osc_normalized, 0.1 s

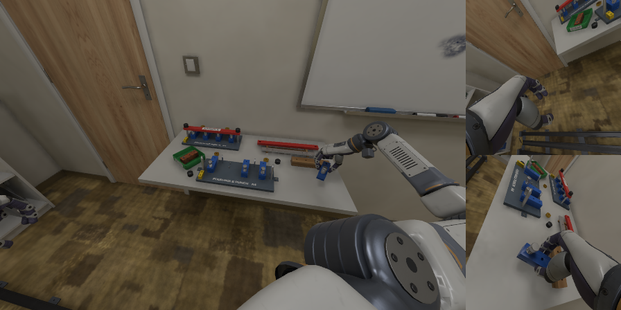R 242 -688 65, 0 -1 -100, 97 23 0, 25, tips 15 26 124, 24 66 125, 6 66 125, -10 42 56, -22 42 51. L 591 202 157, 0 0 -100, -84 54 0, 41, tips 15 -19 124, 24 -75 125, 7 -75 126, -10 -40 66, -21 -39 60. Base. Head -41 37. Camera 115 -57 527, 60 -52 -61, -66 -75 0

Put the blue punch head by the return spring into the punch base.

[0.083, 0.072, 0.104, 0.000, 0.001, 0.022, 0.78, 0.000, 0.000, 0.000, 0.000, 0.000, 0.000, 0.000, 0.000, 0.000, 0.000, 0.000, 0.000, 0.000, 0.000, 0.000, 0.000, 0.000, 0.000, 0.000, 0.000, 0.000, 0.14, 0.000, 0.000, 0.000, 0.000, 0.000, 0.000, 0.000, 0.000, 0.000, 0.000, 0.000, 0.000, 0.000, 0.000, 0.000, 0.000, 0.000, 0.000, 0.000, 0.000]
